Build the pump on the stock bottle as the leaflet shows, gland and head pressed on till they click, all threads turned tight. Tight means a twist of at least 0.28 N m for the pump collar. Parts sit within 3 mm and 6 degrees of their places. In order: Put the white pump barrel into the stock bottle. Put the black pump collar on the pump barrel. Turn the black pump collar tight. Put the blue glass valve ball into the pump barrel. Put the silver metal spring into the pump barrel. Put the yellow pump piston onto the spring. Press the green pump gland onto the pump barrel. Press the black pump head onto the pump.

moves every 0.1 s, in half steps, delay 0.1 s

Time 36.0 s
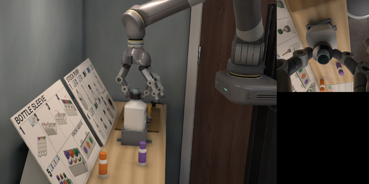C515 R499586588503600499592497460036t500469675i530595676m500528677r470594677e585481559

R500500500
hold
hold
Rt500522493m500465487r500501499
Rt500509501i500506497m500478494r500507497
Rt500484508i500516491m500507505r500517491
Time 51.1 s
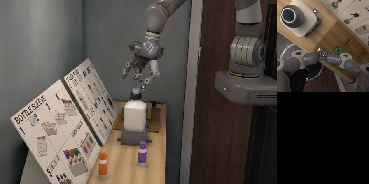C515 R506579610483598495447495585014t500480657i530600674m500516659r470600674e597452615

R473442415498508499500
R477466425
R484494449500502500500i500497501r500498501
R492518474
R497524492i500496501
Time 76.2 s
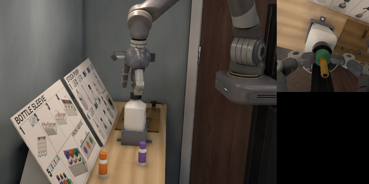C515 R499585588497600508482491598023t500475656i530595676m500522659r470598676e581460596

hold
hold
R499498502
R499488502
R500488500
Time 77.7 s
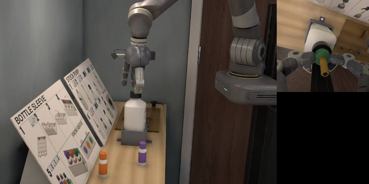C515 R499583588497600508483491598023t500475657i530595676m500522659r470598676e582459597

hold
hold
hold
hold
hold
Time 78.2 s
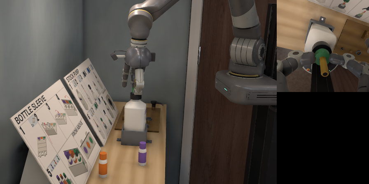C515 R499584588497600508483491598024t500475657i530595676m500522659r470598676e582459596

hold
Rt500511495m500481492
Rt500503499m500495499
Rt500499500m500501500
R500498500t500498500m500502500
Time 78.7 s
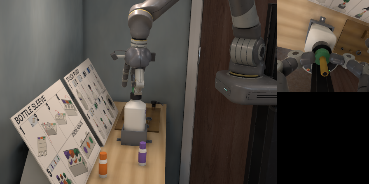C515 R499584588497600508483491598025t500474657i530595676m500522660r470598676e582459596

R500484500t500497500m500502500
R499464502t500495500i500504498m500504499r500503498
R501446503t500494500i500515492m500506500r500514491
R502436505500498500500t500496500i500517491r500520487
R506440529501490498500t500498501i500516490r500519487
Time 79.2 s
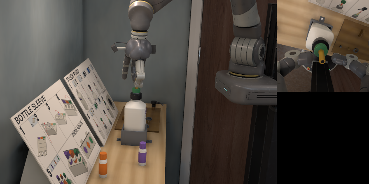C515 R499575588496600508482491598036t500469657i530604672m500528659r470606671e585457599

R514450560503480497500i500515489r500513490
R524474595503458497500i500512490r500508494
R531498618503436497500i500509493r500505496
R532516625506428496500
R531528623507426494500
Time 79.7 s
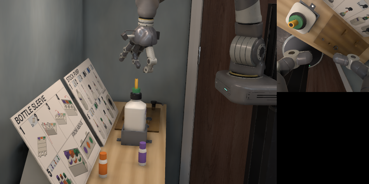C515 R505568612494599509446490583040t500467658i530624658m500530660r470624657e595452614

R529536617509426495500
R527538614508428497500
R526540605508434497500
R525540598508438497500
R521542592508440497500
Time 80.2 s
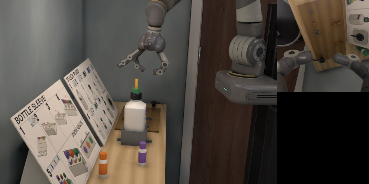C515 R514578643491599510405489529040t500467658i530624657m500530660r470625657e598451622

R519544586508444497500
R519546584509444495500
R518546579509446495500
R516548574508450497500
R516550569507450499500e449514514
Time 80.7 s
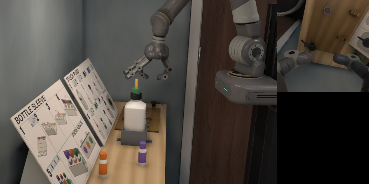C515 R519591666489599511403493475040t500467658i530624657m500530660r470624657e589453624

R515558567507454499500e442520521
R512570561507464499500e430528527
R509572553505474498500e428532531
R505560531
R501542512502496501500
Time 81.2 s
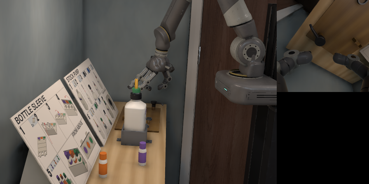C515 R523609683488599512418497444040t500467658i530624657m500530660r470624657e571459631

R499518502
hold
hold
R501500498
R500506500
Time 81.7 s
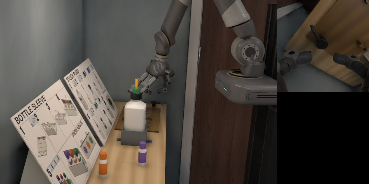C515 R523612683487598513418497443040t500467658i530624657m500530660r470624657e567462634

R497520501
R497536503
R497550503
R497552503
R499540502
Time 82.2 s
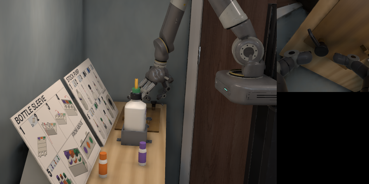C515 R522622684488598513418497443040t500467658i530624657m500530660r470624657e562466639

R499524502
hold
hold
hold
hold
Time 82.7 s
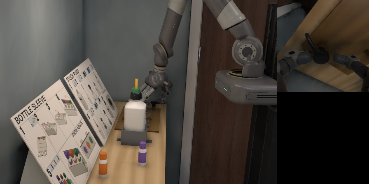C515 R522626684487598513418497443040t500467658i530624657m500530660r470624657e559469644

Rt500506500m500495501
hold
Rm500495500
Rt500498500m500494500
Rm500494500
Rm500495500
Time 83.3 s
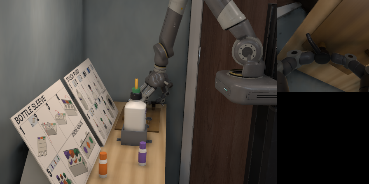C515 R522626684487598513418497443030t500472658i530624657m500524660r470624657e559469644

Rt500504498m500496497
R500498500t500512495i500497503m500486492r500496503
R500484500t500518492i500493506m500477486r500493506
R501464498t500518491i500491507m500475485r500492506
R498438486t500519492i500490508m500473485r500492506
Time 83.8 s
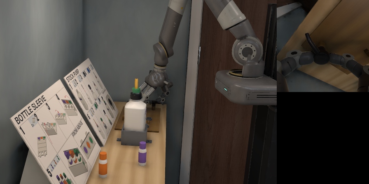C515 R522625684487598513418497443025t500472657i530621660m500520659r470621660e559468643

R494420471500498500500i500493505r500492506
R486408445500494500500i500497502r500492505e574454435
R483404424498492499500i500498501m500472484r500492505e594454453
R481406412499490497500i500497502r500492505e598460469
R479410408501490498500i500496503r500492505
